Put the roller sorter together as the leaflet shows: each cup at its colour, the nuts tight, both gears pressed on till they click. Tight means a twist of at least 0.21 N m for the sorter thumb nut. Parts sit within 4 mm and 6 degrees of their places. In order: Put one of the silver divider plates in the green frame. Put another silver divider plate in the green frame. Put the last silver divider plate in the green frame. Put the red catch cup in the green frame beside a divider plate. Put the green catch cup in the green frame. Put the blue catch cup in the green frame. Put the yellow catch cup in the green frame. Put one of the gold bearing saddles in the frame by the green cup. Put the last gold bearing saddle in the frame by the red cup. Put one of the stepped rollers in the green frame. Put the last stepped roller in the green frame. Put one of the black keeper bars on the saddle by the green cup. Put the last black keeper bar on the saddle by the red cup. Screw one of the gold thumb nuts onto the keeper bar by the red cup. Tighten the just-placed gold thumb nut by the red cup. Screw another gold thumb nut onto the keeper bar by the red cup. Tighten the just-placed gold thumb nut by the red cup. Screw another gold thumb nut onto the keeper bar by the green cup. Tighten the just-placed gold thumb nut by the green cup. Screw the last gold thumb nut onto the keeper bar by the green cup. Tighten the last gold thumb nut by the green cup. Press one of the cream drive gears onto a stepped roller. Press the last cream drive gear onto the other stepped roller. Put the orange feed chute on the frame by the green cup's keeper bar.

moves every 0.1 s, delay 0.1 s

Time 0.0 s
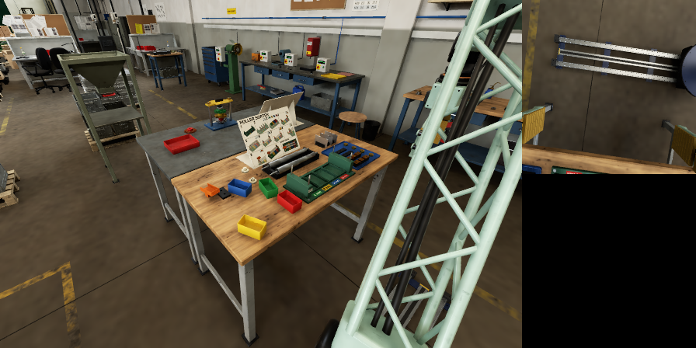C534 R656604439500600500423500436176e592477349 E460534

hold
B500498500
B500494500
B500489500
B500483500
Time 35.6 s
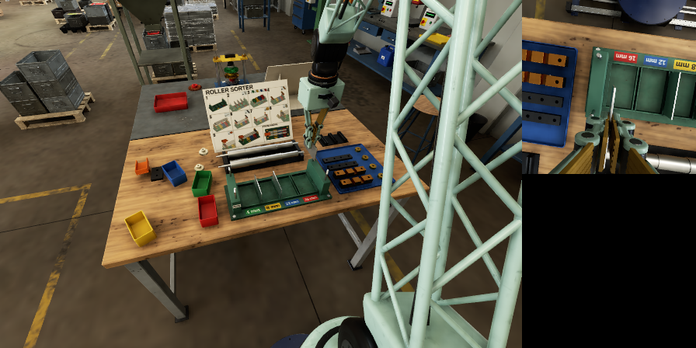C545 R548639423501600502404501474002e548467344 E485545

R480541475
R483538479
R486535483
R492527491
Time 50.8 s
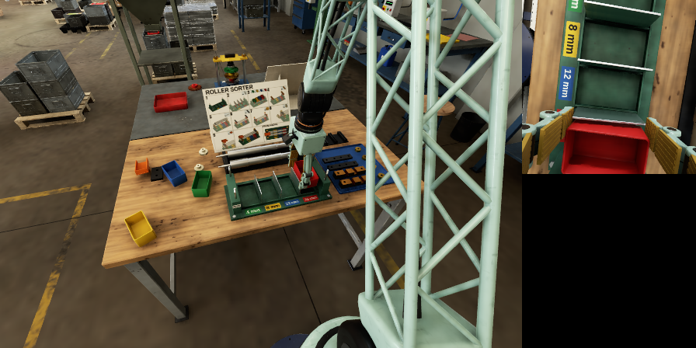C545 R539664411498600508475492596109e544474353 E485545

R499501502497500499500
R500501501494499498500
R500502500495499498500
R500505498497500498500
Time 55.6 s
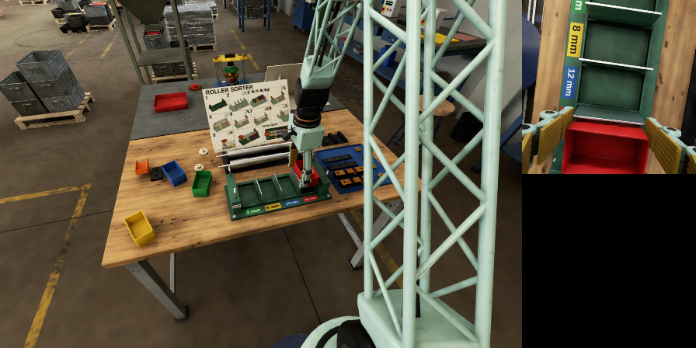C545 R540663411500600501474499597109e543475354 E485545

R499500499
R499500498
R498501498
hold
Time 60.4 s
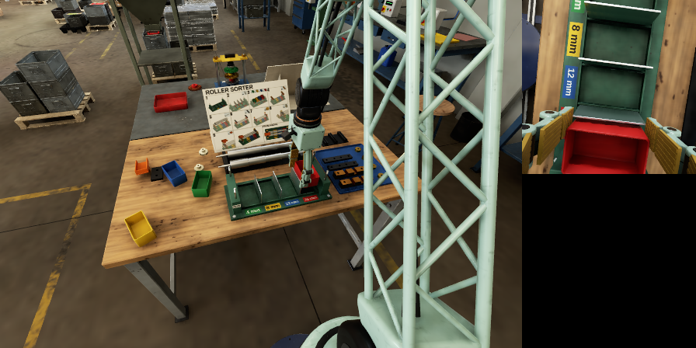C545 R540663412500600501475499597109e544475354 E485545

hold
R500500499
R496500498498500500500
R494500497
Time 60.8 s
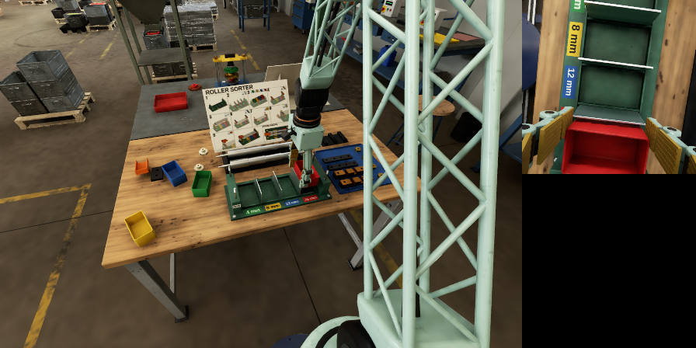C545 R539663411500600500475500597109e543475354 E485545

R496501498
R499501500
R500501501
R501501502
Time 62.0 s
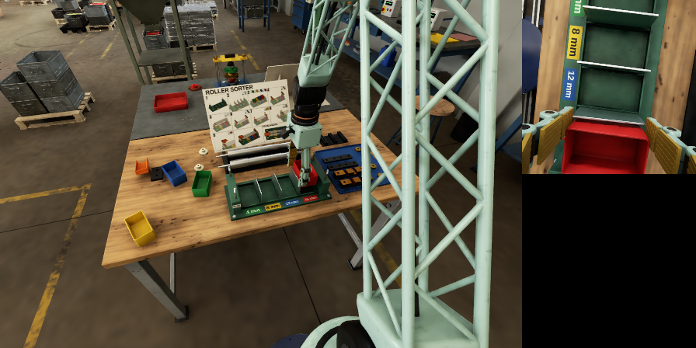C545 R539663412501600498475502597109e543476355 E485545

R500501500502499500500
R500500499
R500500498
R501500498499499500500
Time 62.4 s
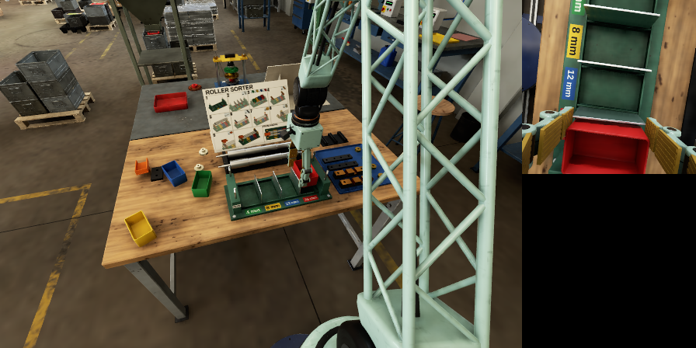C545 R539663412501600500474500597109e543475354 E485545

hold
R500501500
hold
R501501500
R502501500
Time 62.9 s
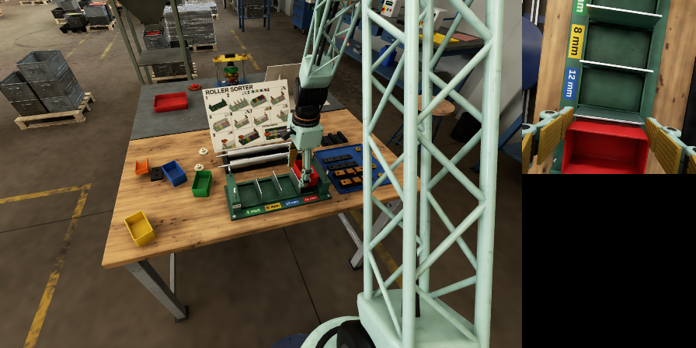C545 R539663411500600500473500596109e543475354 E485545

R502501499
hold
R501501499
R501501499
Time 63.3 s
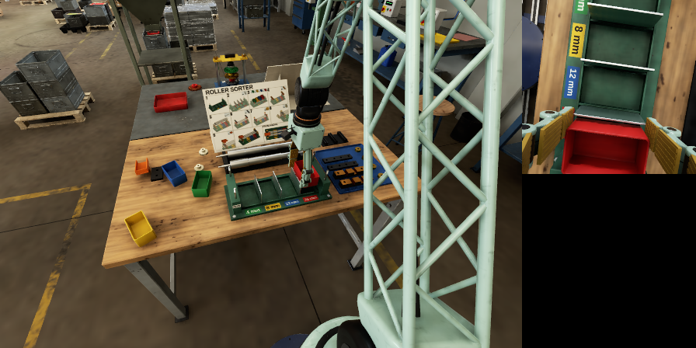C545 R540663411500600500473500596109e543475354 E485545

hold
R500500497
R499501496
R498501498
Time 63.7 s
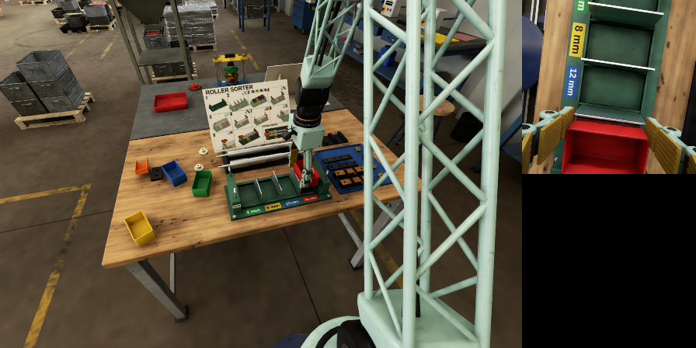C545 R540663411500600500473500596109e543475354 E485545

hold
R500501499499501499500
R501501500499502499500
R500501500
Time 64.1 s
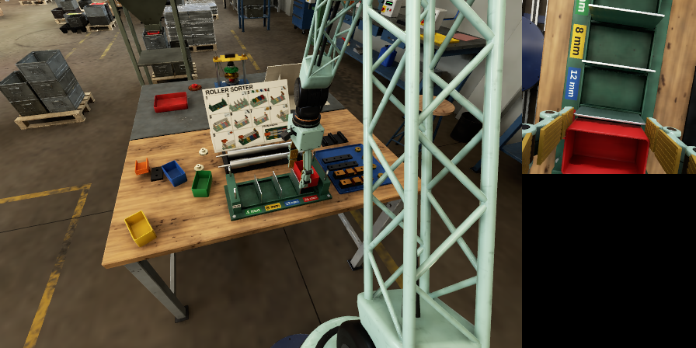C545 R539663411501600500474500597109e543475354 E485545

R500501499499498500500
R500501499499496500500
R500501500499498500500
R499501500499502500500
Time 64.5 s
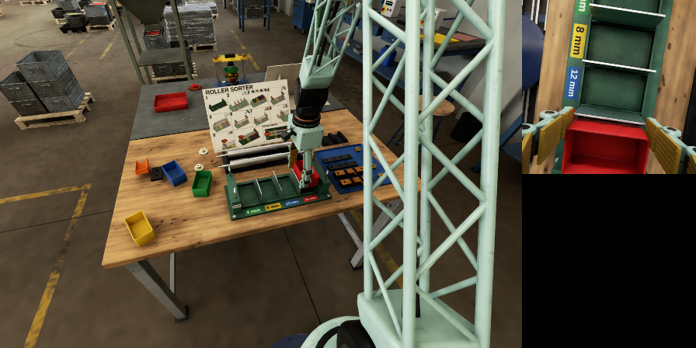C545 R539663411500600500472500596109e543475354 E485545

R500501500499504499500
R501501500
R501501499499499500500
R500501499499496500500
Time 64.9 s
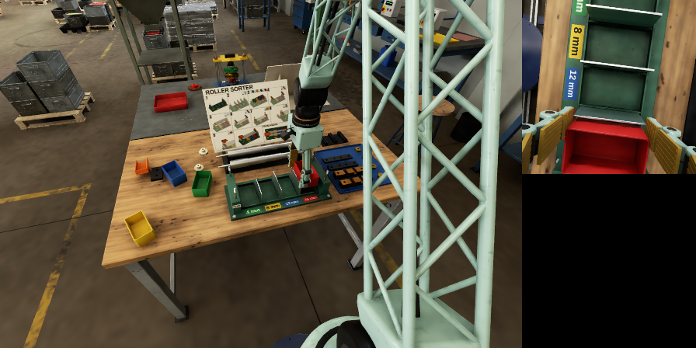C545 R539663411501600500475501597109e543475354 E485545

R500501500
R501501501499501499500
R501501500499504500500
R500501499
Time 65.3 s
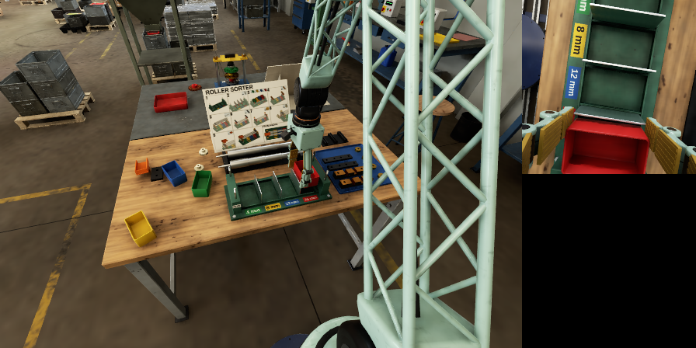C545 R540663411501600500474501596109e543475354 E485545

R500501498500499500500
R499501499500497499500
R499500499499497499500
R500500499
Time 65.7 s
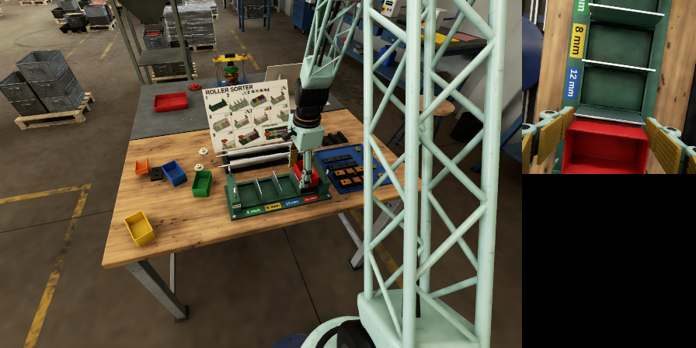C545 R539663411501600500473500596109e543475354 E485545

R501501499
R501502499
hold
hold
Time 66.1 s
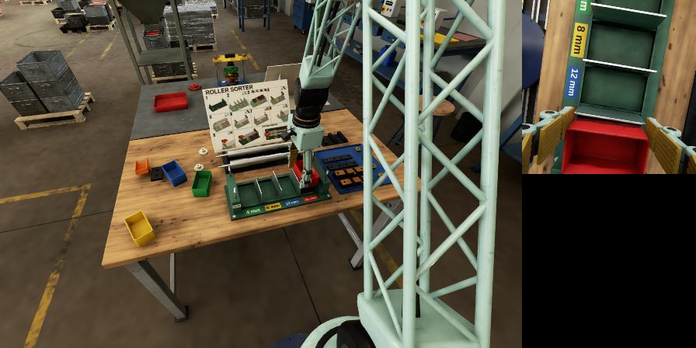C545 R540663411501600500472500596109e543475354 E485545

R500501499499501500500
R499501498499503500500
R499500499499503500500
R499501499
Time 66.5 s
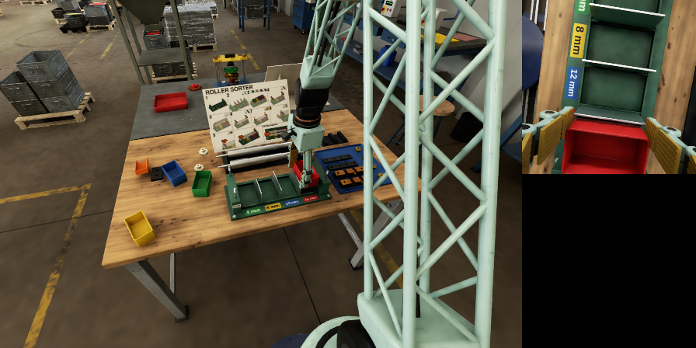C545 R539663411500600500474500597109e543475354 E485545

R499501500499497499500
R500501500499496499500
R501501500499499500500
R501501500499503500500
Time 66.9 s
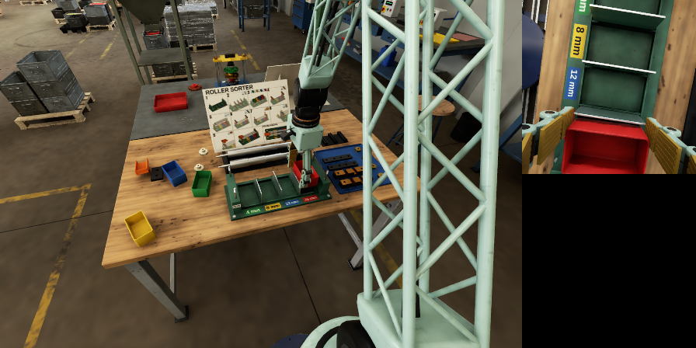C545 R539663411501600500472500596109e543475354 E485545

R501501501499504500500
R501501500499501499500
R501501499499498499500
R500501499499496500500
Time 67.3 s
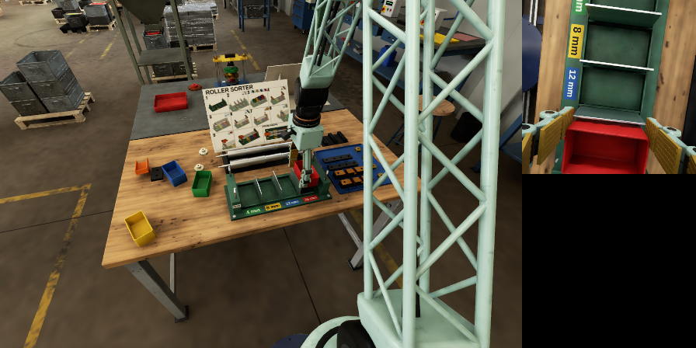C545 R539663411501600500474500597109e543475354 E485545

R501501499499498500500
R501501498499502500500
R500501498499504499500
hold
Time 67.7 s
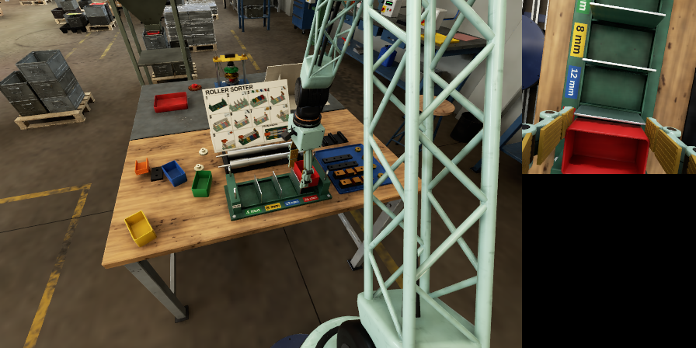C545 R540663411500600500474500597109e543475354 E485545

R500500498499498500500
R500501498499496500500
R499501498
R499501498499501499500
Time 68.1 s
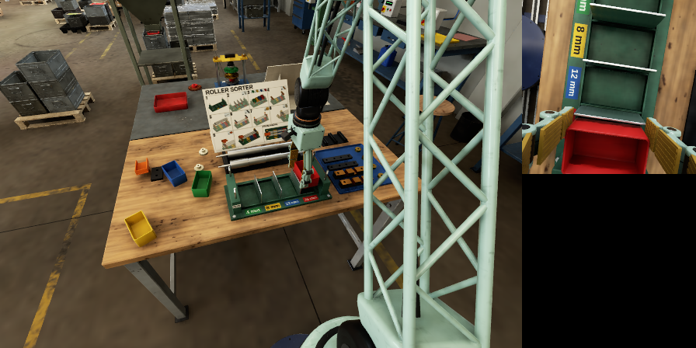C545 R540663410500600500472500596109e543475354 E485545

R499501498499503499500
R499501499499503500500
hold
hold
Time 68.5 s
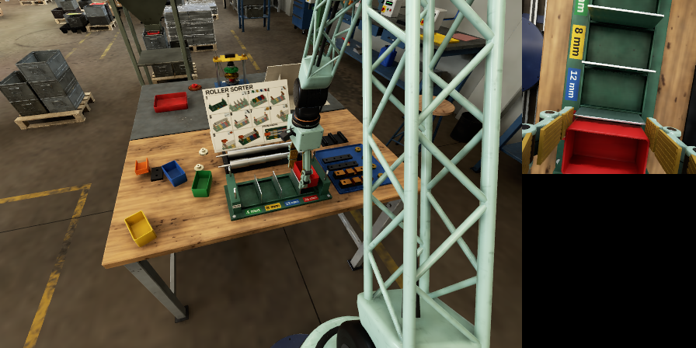C545 R539663410501600500475500597109e543475354 E485545

R500499499
R500492499499498500500
R500481499
R500465500
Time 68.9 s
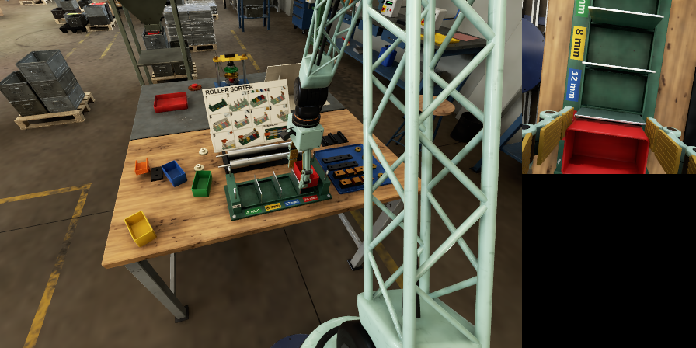C545 R539661410501600499474501596109e543473351 E485545

R499454500
R495449497
R487453494
R471470487
